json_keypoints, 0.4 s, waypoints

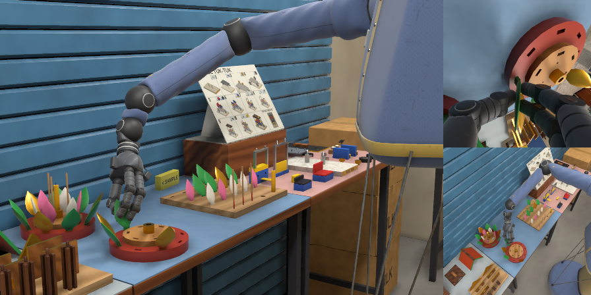R 770 -46 49, -12 67 -73, -77 40 49, 1, tips 0 -11 176, 15 13 177, -15 11 178. Base. Camera 274 1370 503, 16 -97 -19, -99 -16 -1
{"arm": {"points": [783.9, -127.1, 136.8, 777.9, -50.4, 44.1, 761.7, -42.0, 54.4], "thumb": [0.0, -11.4, 175.8], "index": [15.2, 13.2, 177.3], "middle": [-15.2, 10.8, 178.3]}, "base": [0.0, 0.0, 0.000]}

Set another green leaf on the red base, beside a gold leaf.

{"arm": {"points": [783.9, -126.9, 128.3, 777.7, -50.2, 35.7, 762.2, -42.2, 45.5], "thumb": [0.0, -12.5, 175.9], "index": [15.2, 14.2, 177.3], "middle": [-15.2, 11.9, 178.3]}}
